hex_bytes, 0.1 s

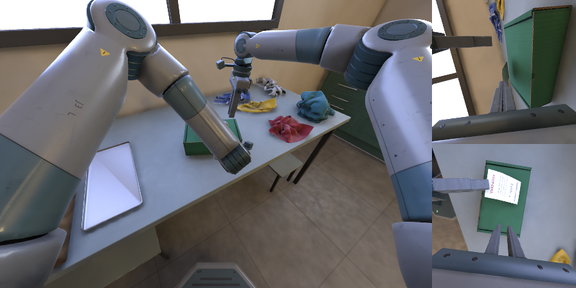R 69 345 571, -14 99 -2, -8 0 100, 17. L -38 357 492, -34 25 91, 2 97 -26, 0. Base. Head 0 43. Camera 506, 0 68 73, 100 0 0

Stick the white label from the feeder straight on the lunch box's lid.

7FA7FF7FF800800800DD481387E812800800800FFF800800800800800
